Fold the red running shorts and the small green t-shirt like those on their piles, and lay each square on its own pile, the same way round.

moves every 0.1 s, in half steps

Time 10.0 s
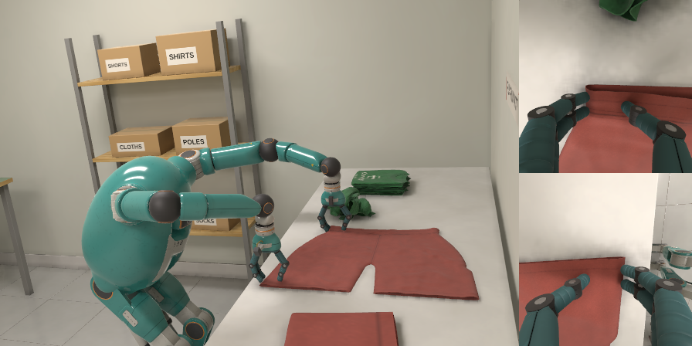C515 R486690647500600500406500534043t500469646i512529647m488529647e421613616 L549690738500600500594500466044t500531645i512470647m488470647e497623790

hold
hold
R501504498 L500504500
R501508498 L500508500
R500508500 L500510500
R500508500 L500510500
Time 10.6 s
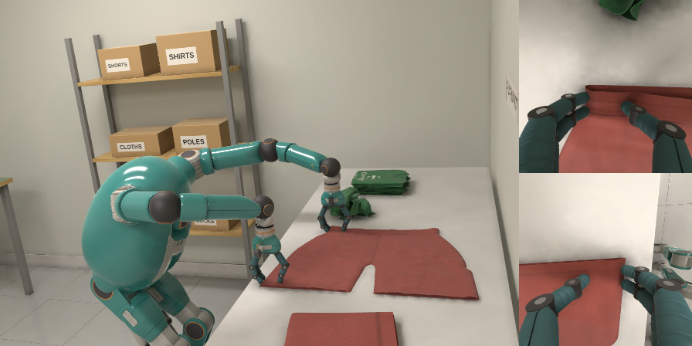C515 R486691647500600500406500534043t500469646i512529647m488529647e421614616 L550690738500600499594500466044t500531645i512470647m488470647e497623790

L500510500
L500510500502500501500
Lm500501500
hold
Lt500501501
hold
R502502501
hold
R503502499
hold
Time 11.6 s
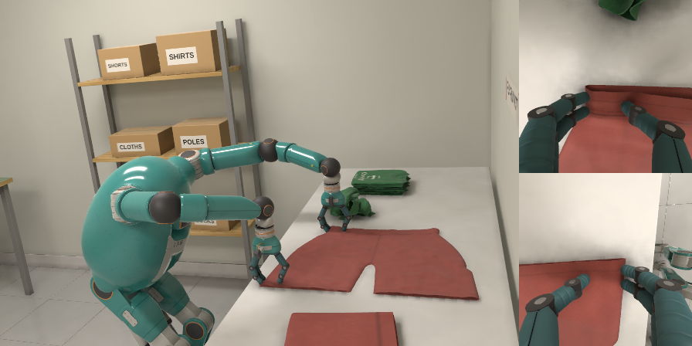C515 R486692647500600500406500534043t500469645i512529647m488529647e421614616 L550690738501600500594499466044t500530645i512470647m488470646e497623790

hold
R502502501
Lm500501501
R502504501 L500506500t500502501
Rt500503499i500497499m500497499 Lt500497500i500502500m500503500
Rt500509498i500493498m500493498 L500506500t500489497i500508498m500508498
Rt500514496i500489497m500489497 Lt500481495i500514497m500513497
R500504500t500514497i500489498m500489498 Lt500483495m500512497
Rt500517495i500486497m500486497 Lt500484495i500513497m500512497
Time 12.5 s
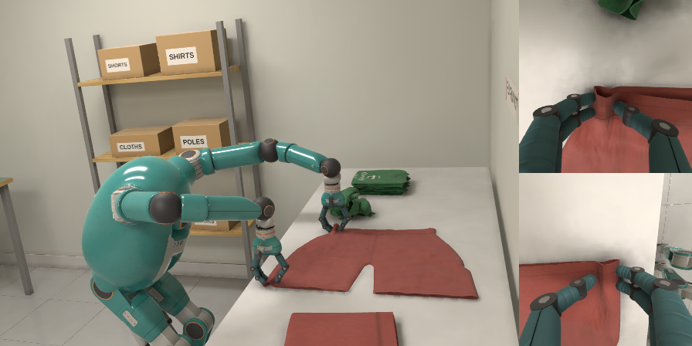C515 R486692647500600500406500534023t500481642i512520644m488520644e421614616 L550691738500600500594500466019t500517642i512481644m488480645e497623790

Rt500510497i500491498m500491498 Lt500493498i500507499m500507499
Rt500505500i500494500m500494500 Lt500498500i500503500m500503500
Rt500499502i500499501m500499501 Lt500503502i500498501m500499501
Rt500496503i500502502m500501502 Lt500508504i500495502m500496502
Rt500496503 Lt500511504i500492503m500494503
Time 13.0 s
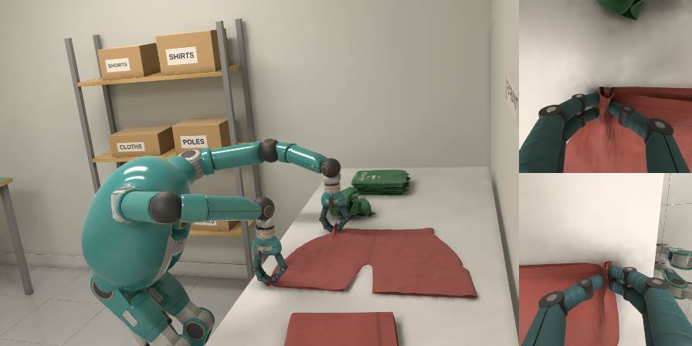C515 R486692647500600500406500534007t500488642i512512644m488512644e421614616 L549691738500600500594500466013t500514642i512484644m488484644e497624790

Rm500502501 Lt500510503m500493502
Rt500497502i500502501m500502501 Lt500509502m500494502
Lt500503501i500499500m500498501
Rt500497501i500502501m500502501 Lt500496500i500504499m500503500
Rt500495501i500504501m500504501 Lt500489497i500509497m500508498
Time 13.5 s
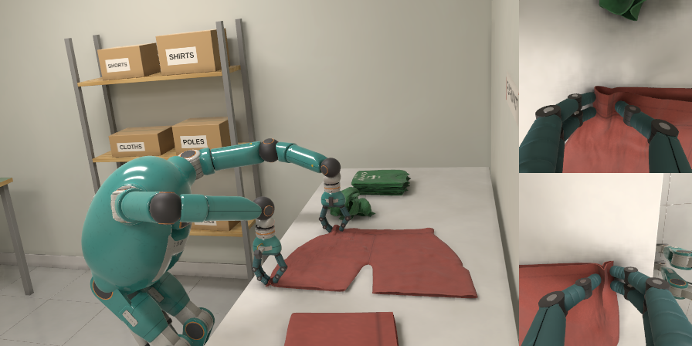C515 R486692647500600500406500534012t500485644i512514645m488514645e421614616 L549690738500600500594500466025t500521645i512479646m488480646e497623790

Rt500494501i500505501m500505501 Lt500483494i500514496m500513496
Ri500505501m500506501
Rt500496501i500505501m500505501 Lt500494498i500505499m500506499
Ri500503501m500502501 Lt500499501i500501501m500502501
Rt500506498i500496499m500495499 Lt500501502i500499501m500500501
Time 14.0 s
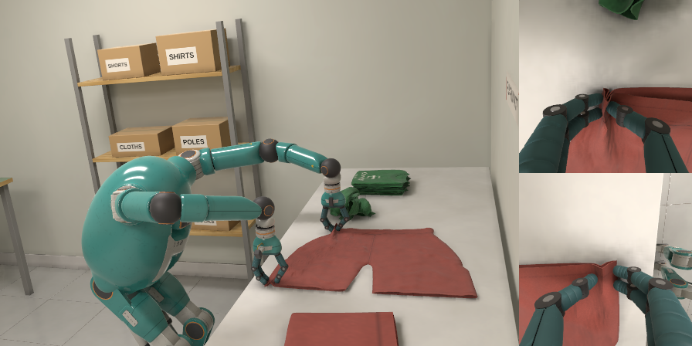C515 R486692647500600500406500534021t500480645i512519646m488518646e421614616 L549691738500600500594500466004t500510642i512489644m488489644e497624790

Rt500514495i500489497m500489497 Lt500502502i500499501m500499501
Rt500521491i500483494m500483494 Lt500502502i500499501
Rt500520491i500484494m500484494 Lt500501501m500500501
Rt500515493i500487495m500487495 Lt500499500i500501500m500501500
Ri500487495m500488495 Lt500496499i500504499m500503499
Rt500516492i500485494m500486494 Lt500488495i500510497m500510497
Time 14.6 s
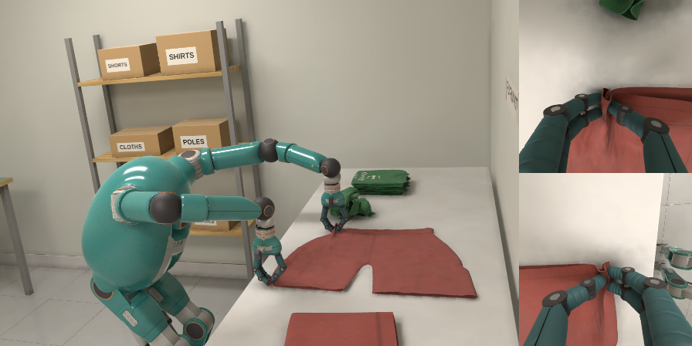C515 R486692647500600500406500534000t500492641i512510644m488508644e421614616 L549691738500600500594500466005t500511644i512488645m488489645e497623790

Rm500486494 Lt500480489i500516493m500516493
Rm500486494 Lt500479488i500517492m500518492
Rt500517491i500484493m500485493
Lm500517492
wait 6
R496492500 L497492501
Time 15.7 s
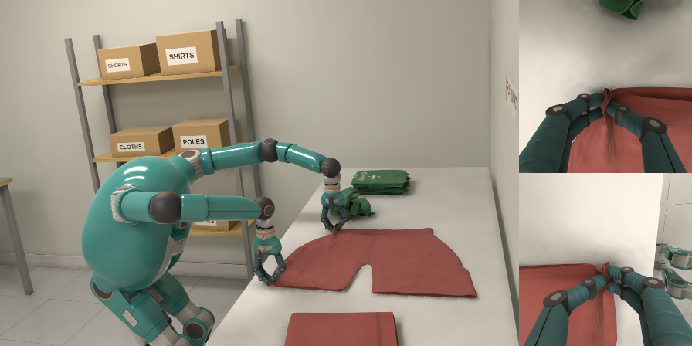C515 R486692647500600500406500534000t500493642i512509644m488508644e421614616 L549690738500600500594500466000t500508643i512491645m488491645e497623790

R493482502 L493484502
R490476503t500518491m500485493 L490476505
R486474503 L489474506
R483480504t500518490i500484493 L485478505
R481488505m500484493 L482488508i500517492
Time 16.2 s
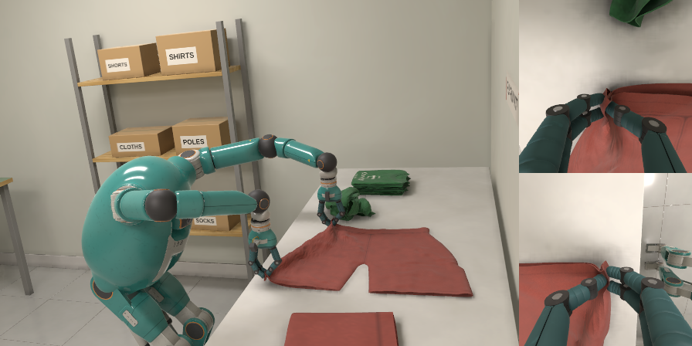C515 R483686648500600500406500534000t500493642i512508645m488508644e418611615 L546685739500600500594500466000t500507642i512491645m488492645e496620793

R478494507t500518490 L479494509
R476494508 L477494508
R472494511i500483492m500483492 L473494509
R470494512t500519489 L470496510e496482526
R465496512e481490493 L468496511
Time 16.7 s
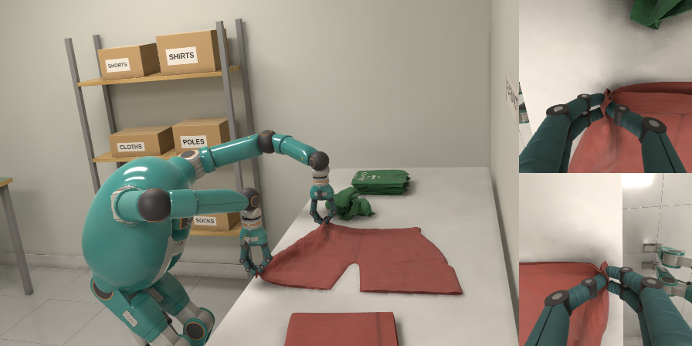C515 R476685651500600500406500534000t500493642i512508645m488508645e414610613 L539684741500600500594500466000t500507642i512491645m488492645e496617800

R463496511 L465496512
R463496513 L463496513
R458500514 L460502514
R458498514 L460498514
R456498513 L459496516
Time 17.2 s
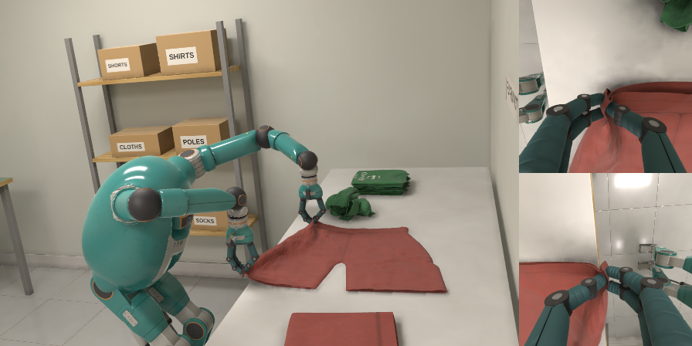C515 R465684655500600500406500534000t500493642i512508645m488508645e408608610 L529683745500600500594500466000t500507642i512491645m488492645e494613809

R456498515 L457498516
R456498515 L457498516
R457500516 L460498514
R460500514 L460498514
R461500513 L463500513
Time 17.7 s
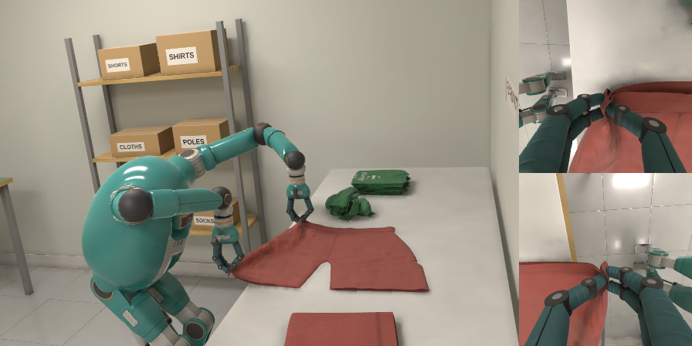C515 R453684659500600500406500534000t500493642i512508645m488508645e402608608 L518683749500600500594500466000t500507642i512491645m488492645e491612817

R463500511 L465500512
R465500512 L470500512499500502500
R470500510e487492499 L475500510
R483500504 L483500506
hold
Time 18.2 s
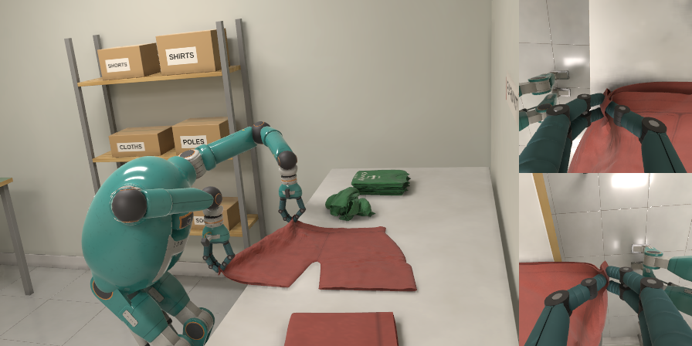C515 R447684661500600500406500534000t500493642i512508645m488508645e398607607 L511683751500600500594500466000t500507642i512491645m488492645e489611821

hold
R500500500
hold
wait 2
R504488500 L503494499
R508474497 L507490498
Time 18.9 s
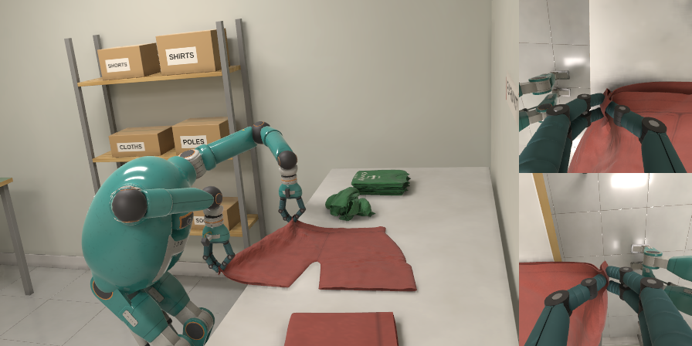C515 R447683661500600501406499534000t500493642i512508645m488508645e398606607 L511682751500600500594500466000t500507642i512491645m488492645e489611821

R513466494 L508484497
R515464495 L508484497
R517462494 L510482497
R522460493 L511480498
R524456492 L512478496
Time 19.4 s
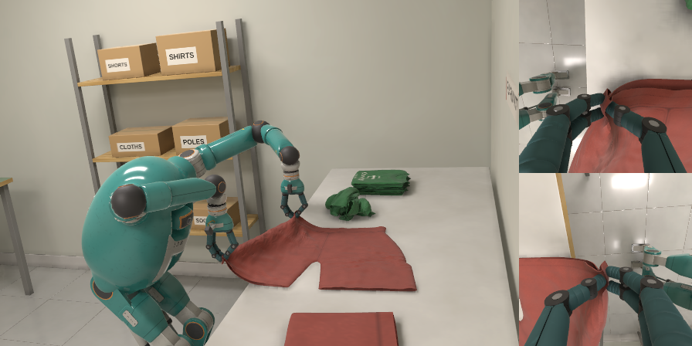C515 R451673660500600501406500534000t500493642i512508645m488508645e398604608 L514678750500600500594500466000t500507642i512491645m488492645e489610820

R527454491 L515480495
R530454490 L517480494
R534452490 L517478494
R537452487e516482513 L519478495
R539454487e518482514 L522480493
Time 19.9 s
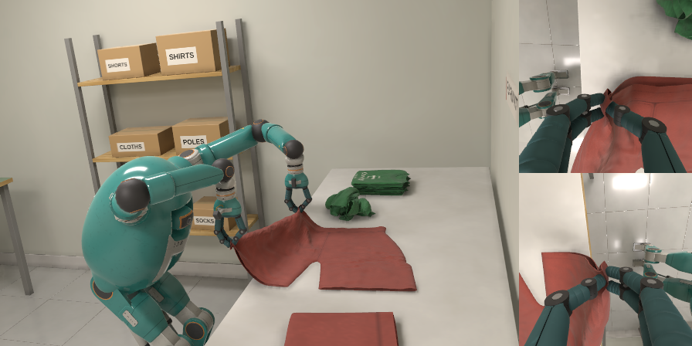C515 R460660657500600500406499534000t500493642i512508645m488507645e401600611 L518672749499600500594500466000t500507642i512491645m488492645e490608818

R542456486e520484514 L522480493
R544458487 L523480492
R546460486 L525482490
R549460485 L525484490
R550462483 L525484490
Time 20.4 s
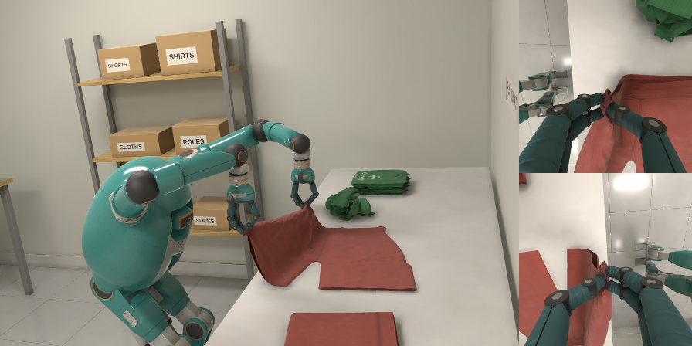C515 R472649653500600500406499534000t500493642i512508645m488507645e408597615 L525667747499600500594501466000t500507642i512491645m488492645e491607813

R551464484 L527484491
R553468484 L529484492
R556470483 L529486492
R556472483 L530488490501500498500
R553474484 L528490489
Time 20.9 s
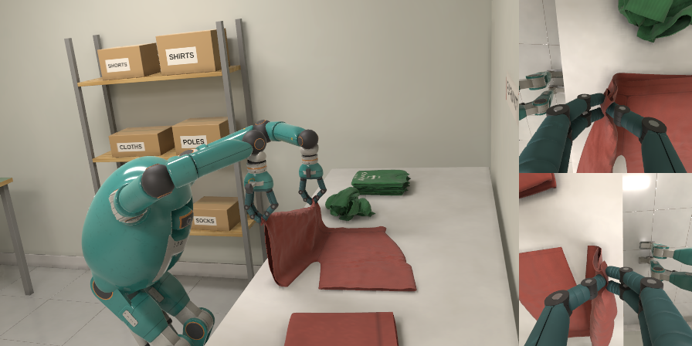C515 R487640648500600500406500534000t500493642i512508645m488507645e419595621 L532663744500600500594500466000t500507642i512491645m488492645e492607807

R551478484 L527490491
R551480485 L526490493
R546484486 L524492492
R544486487 L522494493
R539488487500500500500 L519494495e502494479
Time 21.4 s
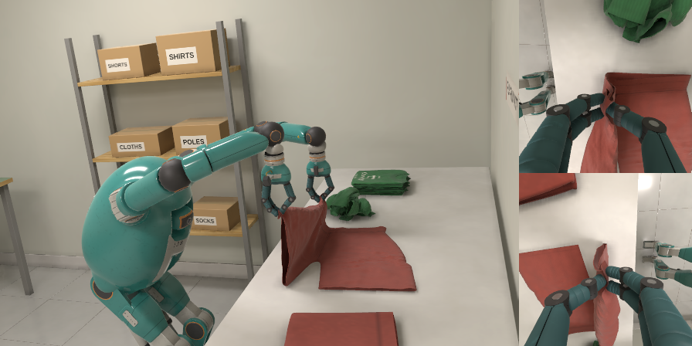C515 R500635644500600500406500534000t500493642i512508645m488508645e429595630 L539661742500600500594500466000t500507642i512491645m488492645e493608800

R534490490 L517496494
R519494495
L503500499
hold
hold
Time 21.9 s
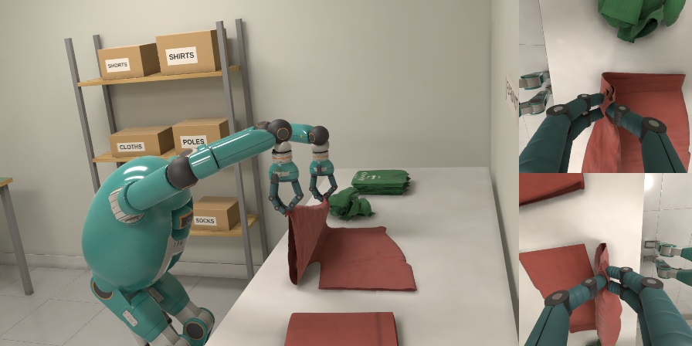C515 R505634643500600500406500534000t500493642i512508645m488508645e433595635 L541660741500600500594500466000t500507642i512491645m488492645e494607798

hold
hold
hold
hold
hold
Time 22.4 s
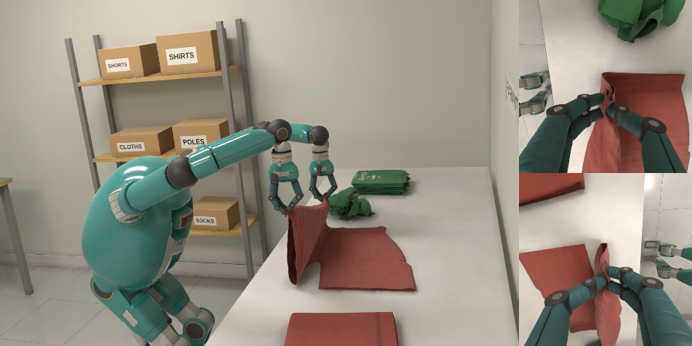C515 R505634643500600500406500534000t500493642i512508645m488508645e433595634 L541660741500600500594500466000t500507642i512491645m488492645e494607798

L499500502 B501500500
R497498501 L497500503 B502500500
R495500502 L495500502 B503500500
R493500502 L493500502 B504500500
R490500503 L490500503 B505500500
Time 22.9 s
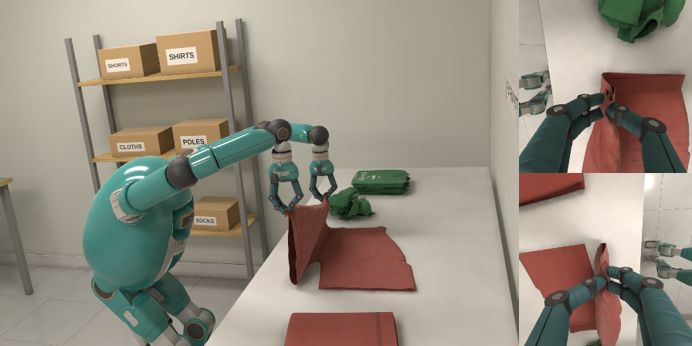C515 R505634643500600500406500534000t500493642i512508645m488508645e433595633 L541660741500600500594500466000t500507642i512491645m488492645e495607799

R490500503 L490500503 B505500500
R490500505 L490500505 B506500500
R485498505 L487498506 B507500500
R485498505 L485500505 B508500500
R485500505 L483500504 B509500500
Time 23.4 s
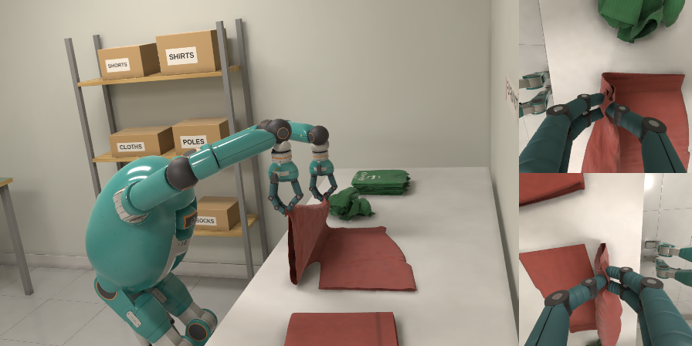C515 R505634643500600500406500534000t500493642i512508645m488508645e434595629 L541660741500600500594500466000t500507642i512491645m488492645e497606801

R483500506 L483500506 B509500500
R481498505 L480500507 B510500500
R478498507e481490488 L478500507 B511500500
R478500507 L480498507 B511500500
R477500508 L477500508 B512500500
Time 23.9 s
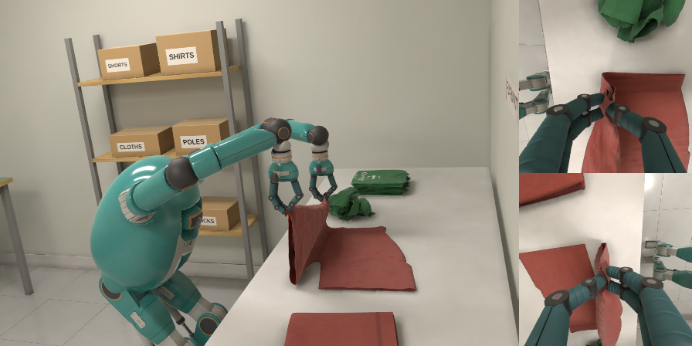C515 R505634643500600500406500534000t500493642i512508645m488508645e434593624 L541660741500600500594500466000t500507642i512491645m488492645e501605804

R476500508 L475500510 B513500500
R476500508 L475500510 B513501500
R476500508 L475500510 B514501500
R472498511 L472500511 B515500500
R470498510 L473500509 B515500500
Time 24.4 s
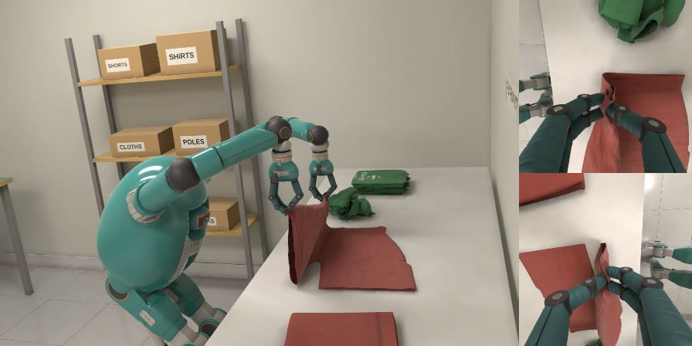C515 R505634643500600500406500534000t500493642i512508645m488508645e436593618 L541660741500600500594500466000t500507642i512491645m488492645e507604807

R471500508 L471500508 B515500500
R470500510 L470498512 B516500500
R470500512 L470500512 B516500500
R470500510 L469500509 B516500500
R469498509 L468500511 B517500500
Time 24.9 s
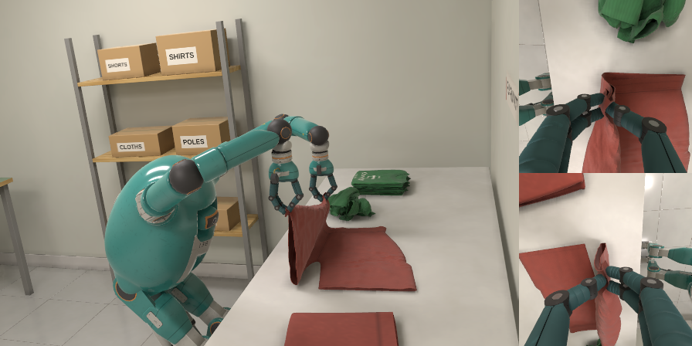C515 R505634643500600500406500534000t500493642i512508645m488508645e439592612 L541660741500600500594500466000t500507642i512491645m488492645e513604810

R468498511 L468500511 B517500500
R468500511 L468500511e488490519 B517500500
R468500511 L468500511 B517500500
R466500510 L465498512 B518500500
R466500510 L467500513 B518500500
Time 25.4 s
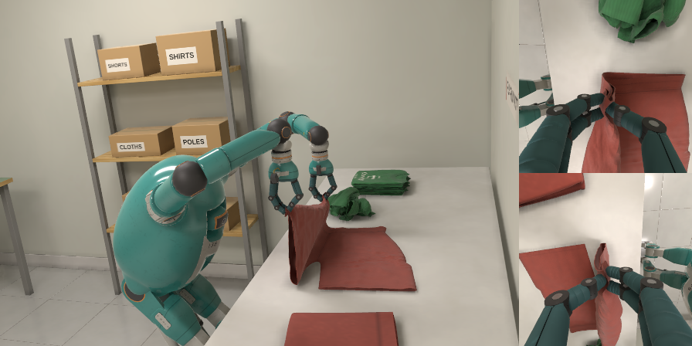C515 R504634643500600500406500534000t500493642i512508645m488508645e442592605 L541660741500600500594500466000t500507642i512491645m488492645e519602812

R468500511 L468500511 B517500500
R468498511e477494493 L468500511 B517501500
R466498510e476492495 L465498512 B517501500
R468500511 L467500513 B518500500
R468500511 L468500511 B518500500
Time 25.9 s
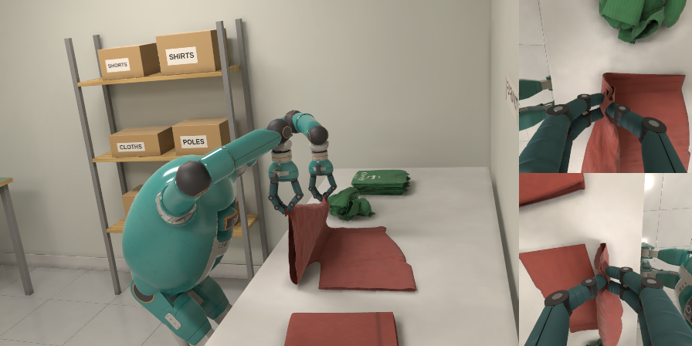C515 R505634643500600500406500534000t500493642i512508645m488508645e445591601 L541660741500600500594500466000t500507642i512491645m488492645e525602814

R469500509500500500500 L469500509 B517500500
R469500509 L468500511 B516500500
R468498511 L468498511 B516500500
R468498511 L470498510 B516500500
R470500510 L472500511 B516500500
